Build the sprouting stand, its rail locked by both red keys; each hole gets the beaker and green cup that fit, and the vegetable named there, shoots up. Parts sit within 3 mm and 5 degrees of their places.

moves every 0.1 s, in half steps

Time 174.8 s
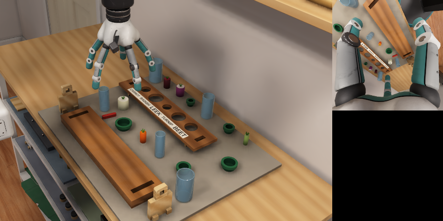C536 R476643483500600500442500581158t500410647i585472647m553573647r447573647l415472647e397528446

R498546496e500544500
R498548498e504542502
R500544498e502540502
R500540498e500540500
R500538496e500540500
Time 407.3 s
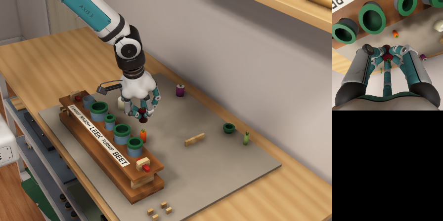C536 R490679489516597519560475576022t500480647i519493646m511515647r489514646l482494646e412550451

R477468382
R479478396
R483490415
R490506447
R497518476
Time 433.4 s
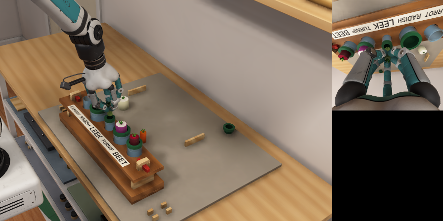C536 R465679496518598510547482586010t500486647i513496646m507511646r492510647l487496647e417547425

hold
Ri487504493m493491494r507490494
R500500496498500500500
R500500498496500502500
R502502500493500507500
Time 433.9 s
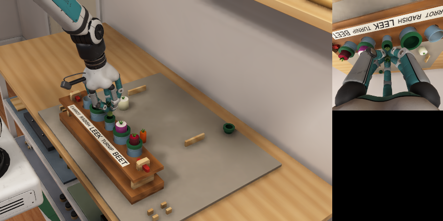C536 R465679496517598508547485587011t500486647i513496647m508511646r492510647l488496647e417547426

R504504500487500509500
R502504500489500509500
R502502500493500507500
R502504498
R500506496
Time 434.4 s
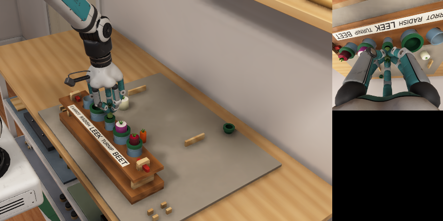C536 R466681496511599501548494588011t500486647i513496647m508511646r492510647l488496647e421549430

R500508496
R500508496
R500508496
R498508496
R498508496
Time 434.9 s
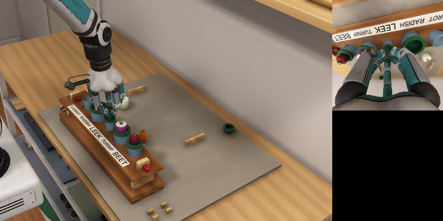C536 R466683496511599501548494588011t500486647i513496647m508511646r492510647l488496647e422550432

R500508498
R500508498m494490494r507490493
R500508498
hold
R500500496
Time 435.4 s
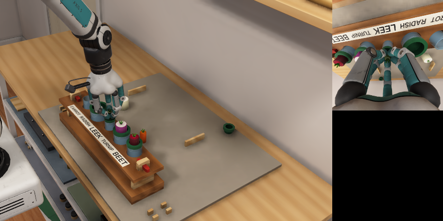C536 R466686496511599501548494588010t500486647i513496647m508510646r492510647l488496647e422551433

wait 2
Ri487503493m494491494
Rt500504498i494502497m497496497r503495497l506502497
R498500496t500499500i500501500m500500501r500500501l500500501
Ri501500500m500501500r500501500l499500500
Rt500499500m501501500r500501500
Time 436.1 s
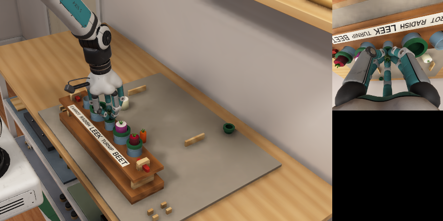C536 R465686496511599501548494588013t500485647i514495647m509512647r491511648l486495647e422551433

Ri501500499r500501499l499500499
Rt500499499i501499499m501501499r499501499l499499499
Rt500495499i505498499m503504499r496505499l494498499
Rt500493500i507498500m504505500r495506500l493498500
Rt500495500i505498500r496505500l494499500
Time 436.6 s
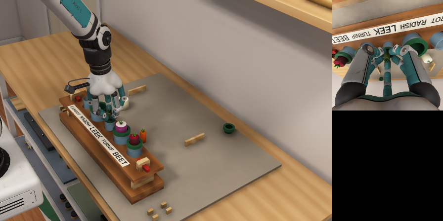C536 R465686496511599501548494588024t500479646i519494646m511515646r488516646l481494646e422551433

R500496498t500499501i502500501m501502501r499502501l498500501
R500486498t500497500i503499500m502503500r498503500l497499500
R502470498t500494500i506498500m504506500r497505500l494498500
R518450500t500490500i509497500m506508500r495508500l491497500
R541436508t500489500i511496500m507510500r493509500l489496500
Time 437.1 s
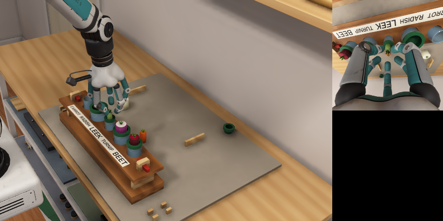C536 R468678496511599501548494588040t500471647i526492646m516522646r484522647l474492646e421549430

R570462517502500500500t500489500i512496500m507510500r493510500l488496500
R597502524t500490500i510497500m506509500r493509500l490496500
R610530528504500498500
R612536528l496499500
R609536526504500498500
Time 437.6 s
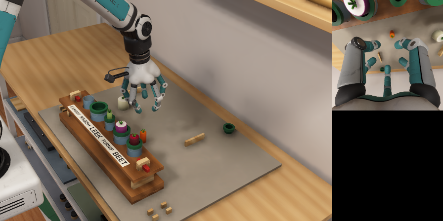C536 R496681504512599503548492587064t500460647i537488646m523532646r476532647l462488646e434556439

R609536526506500497500
R609536526506500495500
R609536526506500495500
R610536528506500495500
R610536528506500495500
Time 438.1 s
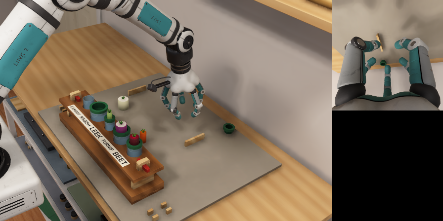C536 R526691513514599507548487587064t500460647i538488646m523532646r476533647l462488646e453572449

R607534527506500495500
R607534527506500495500
R605534527506500497500
R597532526506500497500
R587534523
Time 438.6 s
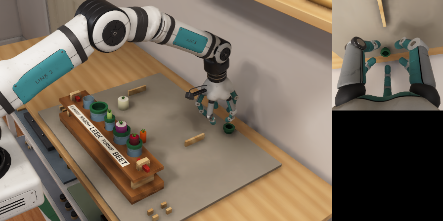C536 R555701521515598511547483586064t500460647i538488646m523532646r476533647l462488646e469597455

R572536518504500496500
R550536513
R523530506
R504518500
R500506498
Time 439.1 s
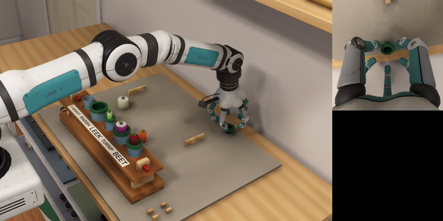C536 R564709523516598512547482586064t500460647i538488646m523532646r476533647l462488646e475617457

hold
hold
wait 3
R498496496
hold
R498496496
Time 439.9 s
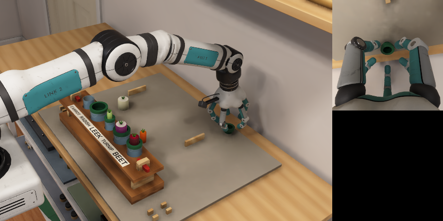C536 R564709524517598512547481586064t500460647i538488646m523532646r476533647l462488646e475617457

hold
hold
R498510498t500502500i499500500m499499500r501499500l501500500
R498522498t500505500i496501500m497496500r503496500l504501500
R500528498t500505500
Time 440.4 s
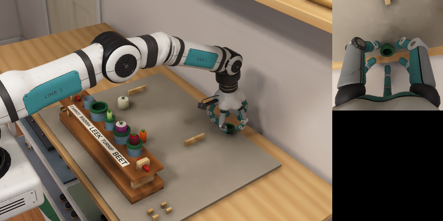C536 R563712524516598512547481586062t500462647i537488646m523531646r477532647l463488646e475619457

R500524498t500505500i496501500m497496500r503496500l504501500
R498522496t500505500i496501500m497496500r503496500l504501500
R498514498t500505500i496501500m497496500r503496500l504501500
R498508498t500505500i496501500m497496500r503496500l504501500
R500502496t500505500i496502500m497496500r503496500l504501500
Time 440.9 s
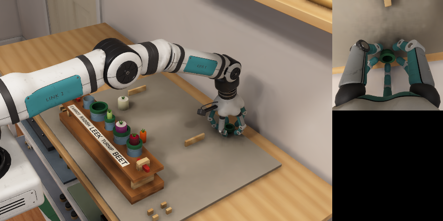C536 R563717524517598512547481586047t500469647i531490646m518525646r481526647l468490646e476623458

R500498496t500505500i496502500m497496500r503496500l504502500
Rt500505500i496502500m497496500r503496500l504502500
Rt500505500i496501500m497496500r503496500l504502500
Rt500505500i495501500m497496500r503496500l504501500
R498494496t500501500m497496500r501499500l505501500
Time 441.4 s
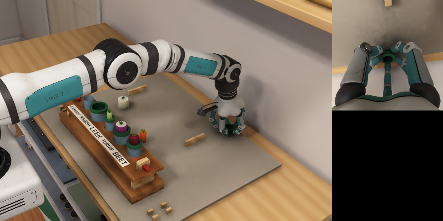C536 R564717524517598512547481586035t500476647i526492647m515521647r484521647l474492646e476623458

R494482497i498501500m500500499l505501500
R486468498t500503498m498497498r502497498l501500499
R460464498500504500500t500507497i494502497m496494496r505493496l505502497
R434466499500510502500t500510496i489503495m493490495r508489494l509503495
R413466497500514502500t500511496i487504494m491488494r509488494l512504495
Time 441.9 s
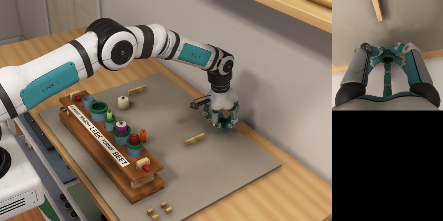C536 R555711524517598512550481584032t500477646i523493646m515519646r485520647l476492646e472607458

R395466497500516502500
R381466499498520502500t500509496i490503495
R375466499498524502500m492490495
R373466500498526502500
R375466497498526502500
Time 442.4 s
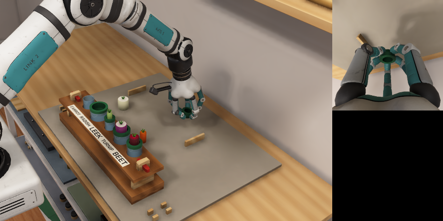C536 R523701524518598508566482573031t500478647i522493646m514519646r485520647l476493646e455581457

R375466497498528502500
R375466499500528502500
R375466499500528502500
R375464499498528502500
R377464499498528500500i491503496m491491495l511504495
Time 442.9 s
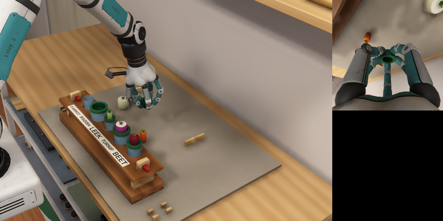C536 R489692524519598503583482553031t500478647i522493646m514519646r485520647l476493646e436566454

R377466499500526500500
R375466499500524500500
R375466499500522500500
R383470500500520500500
R398478501500518500500
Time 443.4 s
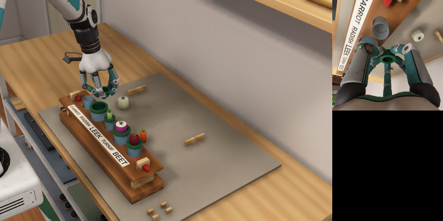C536 R455684524521598498592481533031t500478646i522493646m514519646r485520647l476493646e419557449

R421492498498512502500
R458510499
R486518498t500507496i493502496m492492495r509491494l509503495
R498512498t500506497i494501497m493494496r507492495l507503496
R500502498
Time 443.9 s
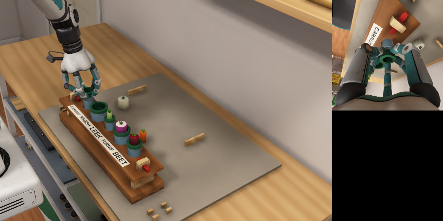C536 R444685524520598496594482528031t500478646i523493646m514520646r485520647l476493646e415557450

Rt500506498i494501498m492493496r507492495
hold
R500498498500502498500
R500500498499502494500
R500504498497500490500
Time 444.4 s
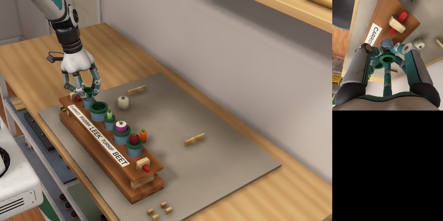C536 R444686524522597496594480528032t500478647i523493646m514520647r485520647l476493646e415557451

R500506496495500488500
R500506498495500487500
R500508498
R498508496500500496500
R500508496
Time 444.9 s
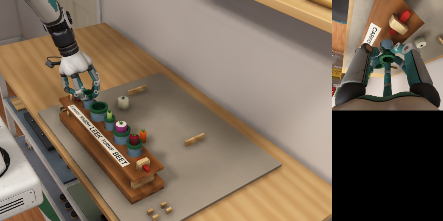C536 R444688524530595493592473528032t500478647i523493646m514520647r485520647l476493646e413559454

R500508496
R500510496t500507497i492502496m491492495r508491494l509503496
R500514496i491503496m490491494r509489494l510503496
R500498498t500507497i491502495m490490494r511488493l511503495
Rt500505498i491502496m491489494r510488493
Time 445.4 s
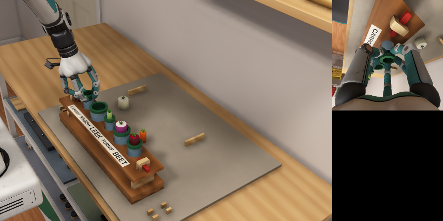C536 R444688524530595493592473528031t500480645i522494645m513520646r485520647l476493646e413560454

Rr510489493l511504495
Rt500507497i492502496
hold
hold
R502496496
R502492496
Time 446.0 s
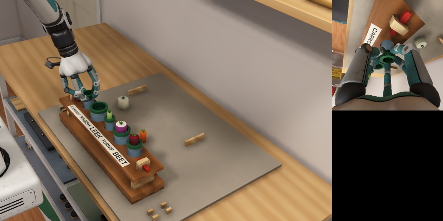C536 R444688524530595493592473528031t500478646i522493646m514520646r485520647l477493645e413559454

R500490496r511489493
R500492498
R500494498
hold
hold
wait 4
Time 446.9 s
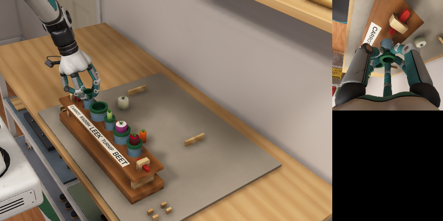C536 R444687524530595493592473528031t500478646i522493646m514520646r485520647l477493645e413559453

R500484496
R506470497
R532466501
R561476506
R581512507m489490493l510505495
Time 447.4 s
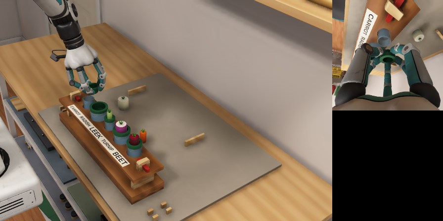C536 R451681524530595493592473528031t500478646i522493646m514520646r486520647l477493645e416558451

R591550508
R594568510500500500500
R593572508
R589574507
R579576506
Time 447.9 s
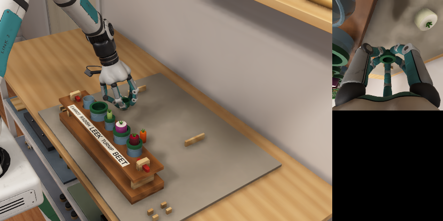C536 R477699528529595492592474528031t500478646i522493646m514520646r485520647l477493645e429570463

R557576504
R532570503502500500500
R512552501
R504530498
R500512496
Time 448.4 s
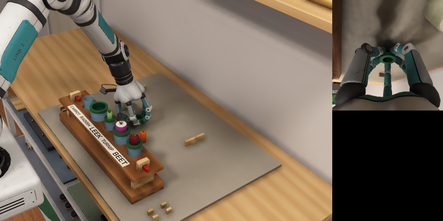C536 R485716529529595492592474528031t500478646i522493646m514520646r485520647l477493645e437581470

hold
R500498498
hold
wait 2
R498500498t500507498i493503497
R498502498
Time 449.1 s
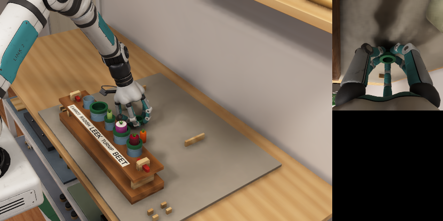C536 R485717529530595493592474528031t500478647i522493646m514520646r486520647l477493645e437582470

R500504498
R500506496
R500508496
R500510496
R500498498
